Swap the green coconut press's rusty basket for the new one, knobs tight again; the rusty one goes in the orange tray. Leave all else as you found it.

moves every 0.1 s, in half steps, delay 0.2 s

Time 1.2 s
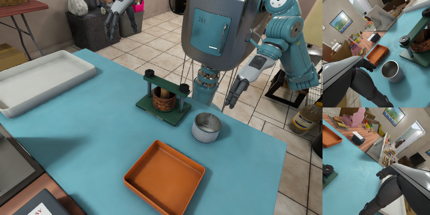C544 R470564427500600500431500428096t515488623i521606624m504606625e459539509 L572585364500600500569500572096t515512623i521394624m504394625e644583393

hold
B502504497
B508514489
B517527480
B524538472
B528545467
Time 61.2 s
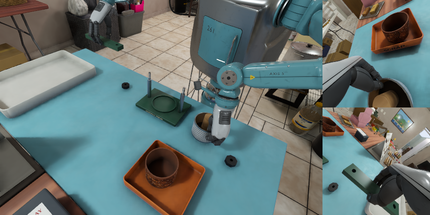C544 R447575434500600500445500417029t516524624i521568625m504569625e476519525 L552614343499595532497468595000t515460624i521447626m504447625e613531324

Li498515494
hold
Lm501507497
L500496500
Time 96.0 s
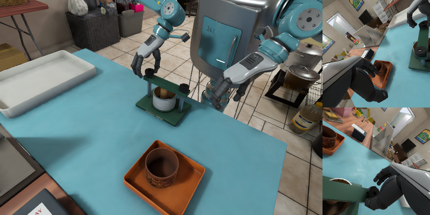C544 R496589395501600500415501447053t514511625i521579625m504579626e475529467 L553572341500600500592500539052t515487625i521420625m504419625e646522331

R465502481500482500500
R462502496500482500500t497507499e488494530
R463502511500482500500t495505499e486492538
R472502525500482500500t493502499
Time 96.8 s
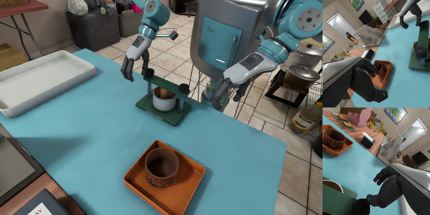C544 R486588392500600500430500429042t515522623i521579625m504579626e472528476 L553572341500600500592500539052t515487625i521420625m504419625e646522331

R540502514500482500500t501492501
R543502499500482500500t503493500
R542500484500482500500
R533500470500482500500t505498500e508494469
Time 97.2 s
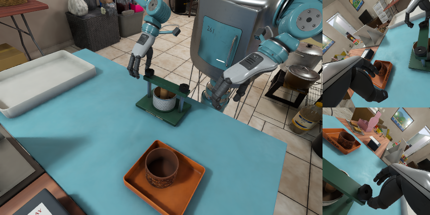C544 R493589398500600500441500419049t510515624i521579625m504579626e471528481 L553572341500600500592500539052t515487625i521420625m504419625e646522331

R520500461500484500500t506501501
R505500458500484500500t506503501
R492500462500482500500t504506500
R478500469500482500500t502508500
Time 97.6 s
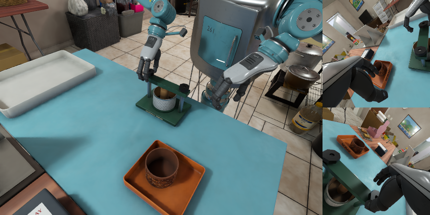C544 R498589393500600500451500413056t513508624i521579625m504579626e472528476 L553572341500600500592500539052t515487625i521420625m504419625e646522331

R467500481498482500500t499508500
R464500499498482500500t496507500
R464502515500482500500t494504500
R472504527500482500500t493500500
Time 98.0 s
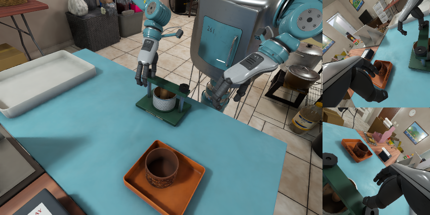C544 R495589386500600500464500407048t521517625i521579625m504579626e472528476 L553572341500600500592500539052t515487625i521420625m504419625e646522331

R484504538500482500500t493495500
R501504543500482500500t495493500e492494541
R520504541502482500500t498491500
R533502529502482500500t500491500
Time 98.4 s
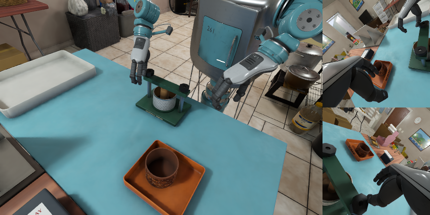C544 R490589391500600500476500403042t513522624i521579625m504579626e470527484 L553572341500600500592500539052t515487625i521420625m504419625e646522331

R541502517500482500500t503492500
R545500501500482498500t505495501
R544500486500484498500t506499501
R534500474500484500500t506501501
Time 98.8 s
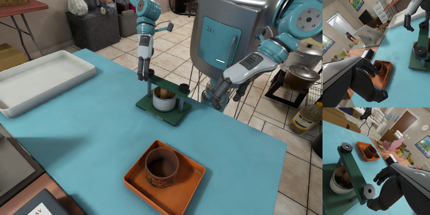C544 R497589396499600500489500401052t510512624i521579625m504579626e470527486 L553572341500600500592500539052t515487625i521420625m504419625e646522331

R521500466500482500500t505505500
R506500460500482500500t503506500
R492500462498482500500t501508500
R477500471498482500500t499508500e505494485
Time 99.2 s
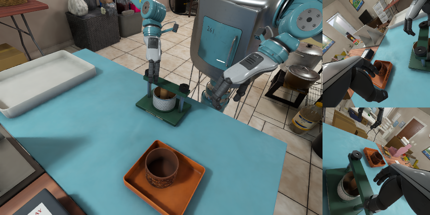C544 R503589391500600500502500400055t517509625i521579625m504579626e472527479 L553572341500600500592500539052t515487625i521420625m504419625e646522331

R466502485500482500500t496506500
R468502496500486502500t494503499
Rt493499500
R491502502t494497500
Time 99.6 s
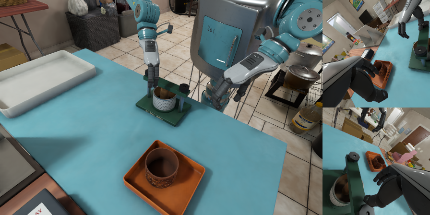C544 R499589385500600500514500401045t520520624i521579625m504579626e472527477 L553572341500600500592500539052t515487625i521420625m504419625e646521331

Rt495495500
Rt497494500
R497502505t498493500
R487502514500496500500t499493500
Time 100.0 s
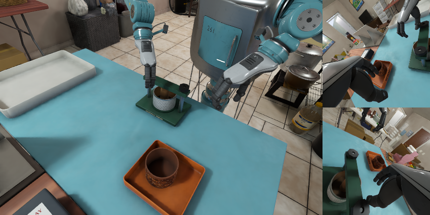C544 R497589385500600500516500401044t514520624i521579625m504579626e472527477 L553572341500600500592500539052t515487625i521420625m504419625e646521331

R479502524500490498500t500492500
R482502537500488498500t501491501
R495502542500488500500t503492501
R512502539500488500500t504494501
